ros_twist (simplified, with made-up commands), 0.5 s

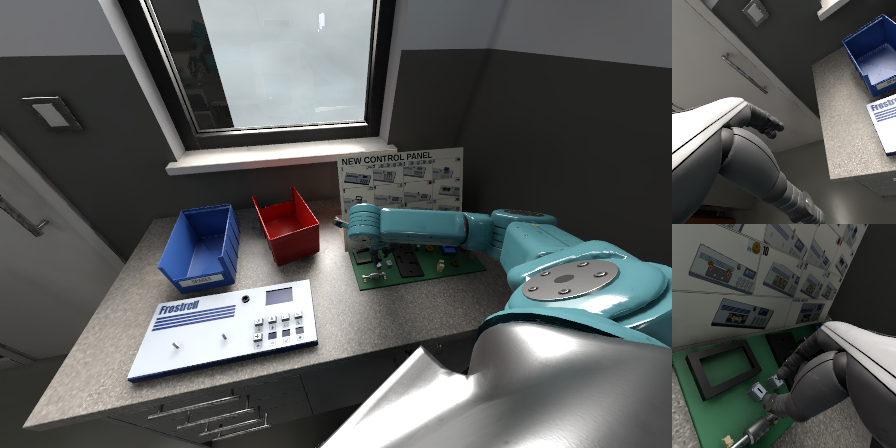R 370 -412 61, 0 0 -100, 4 -100 0, 13, tips 15 27 124, 15 66 126, 6 44 74. L 419 320 352, 0 0 -100, -100 0 0, 96, tips 15 12 123, 21 -106 124, 4 -106 125. Base. Head -37 41. Camera 104 -51 565, 60 -45 -66, -60 -80 0

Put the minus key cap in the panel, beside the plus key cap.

right_twist: {linear: {x: 0.006, y: -0.001, z: -0.056}, angular: {x: 0.00, y: 0.01, z: -0.01}}
right_gripper: {position: 0.013}
right_thumb: {thumb_x: 0.000, thumb_y: 0.000, thumb_z: 0.000}
right_index: {index_x: 0.000, index_y: 0.000, index_z: 0.000}
right_middle: {middle_x: 0.000, middle_y: 0.000, middle_z: 0.000}
left_twist: {linear: {x: 0.000, y: 0.000, z: 0.000}, angular: {x: 0.00, y: 0.00, z: 0.00}}
left_gripper: {position: 0.096}
left_thumb: {thumb_x: 0.000, thumb_y: 0.000, thumb_z: 0.000}
left_index: {index_x: 0.000, index_y: 0.000, index_z: 0.000}
left_middle: {middle_x: 0.000, middle_y: 0.000, middle_z: 0.000}
cmd_vel: {linear: {x: 0.000, y: 0.000}, angular: {z: 0.000}}
head: {pan: 0.00, tilt: 0.00}
